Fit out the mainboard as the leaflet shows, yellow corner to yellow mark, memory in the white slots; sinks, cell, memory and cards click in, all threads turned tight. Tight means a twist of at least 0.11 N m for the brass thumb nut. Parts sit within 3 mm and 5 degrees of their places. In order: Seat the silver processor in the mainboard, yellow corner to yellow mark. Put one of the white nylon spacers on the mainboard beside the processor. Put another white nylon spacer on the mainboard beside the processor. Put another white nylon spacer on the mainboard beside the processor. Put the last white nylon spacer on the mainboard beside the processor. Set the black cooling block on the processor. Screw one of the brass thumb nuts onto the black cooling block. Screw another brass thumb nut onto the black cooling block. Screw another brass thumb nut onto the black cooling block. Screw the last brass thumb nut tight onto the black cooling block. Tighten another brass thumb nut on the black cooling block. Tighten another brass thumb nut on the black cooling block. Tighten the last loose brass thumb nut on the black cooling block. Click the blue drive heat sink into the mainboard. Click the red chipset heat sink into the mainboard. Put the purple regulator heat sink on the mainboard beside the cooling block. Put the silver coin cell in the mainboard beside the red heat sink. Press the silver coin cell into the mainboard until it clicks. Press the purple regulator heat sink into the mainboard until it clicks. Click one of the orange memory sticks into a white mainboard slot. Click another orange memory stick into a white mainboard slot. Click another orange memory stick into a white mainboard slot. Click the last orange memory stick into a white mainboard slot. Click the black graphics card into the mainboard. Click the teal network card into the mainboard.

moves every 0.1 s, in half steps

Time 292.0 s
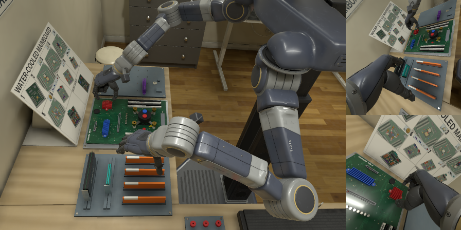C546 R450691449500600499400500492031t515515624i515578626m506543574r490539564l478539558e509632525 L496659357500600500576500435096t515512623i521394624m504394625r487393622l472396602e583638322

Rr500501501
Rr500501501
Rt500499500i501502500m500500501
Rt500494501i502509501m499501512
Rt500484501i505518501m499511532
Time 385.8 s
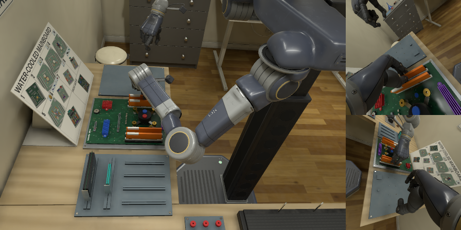C546 R492666511500600500457500410032t515515609i516580609m506544574r490540566l479539560e569600568 L488693459502600505510505401000t515460624i524446626m506445625r490457556l478458551e524648362

hold
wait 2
L502498498
L502492498
hold
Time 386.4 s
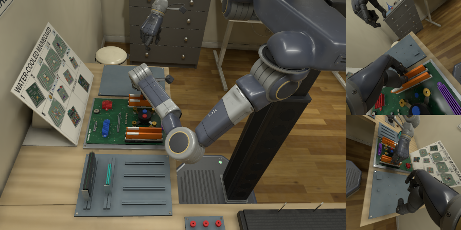C546 R492666511500600500457500410032t515515609i516580609m506544574r490540566l479539560e568600568 L488692458502600505510504401000t515460624i524446626m506445625r490457556l478458551e524648362

hold
L502500500
L502504500
L502506498
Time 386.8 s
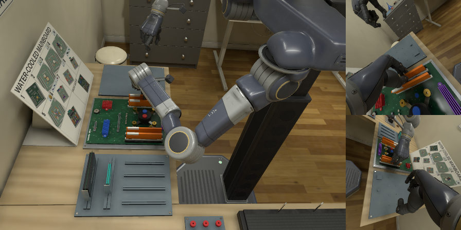C546 R492666511500600500457500410032t515515609i516580609m506544574r490540566l479539560e569600568 L488692459502600505510504401000t515460624i524446626m506445625r490457556l478458551e524648362

L502506498
hold
hold
hold
L502498498
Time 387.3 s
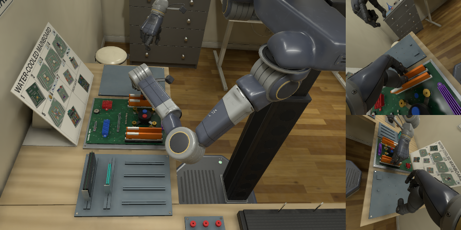C546 R492666511500600500457500410032t515515609i516580609m506544574r490540566l479539560e568600568 L488693459502600505510505401000t515460624i524446626m506445625r490457556l478458551e524649362

L502494498
L500494498502500498500
L502496496502502498500t510449462i491533480
L502500496
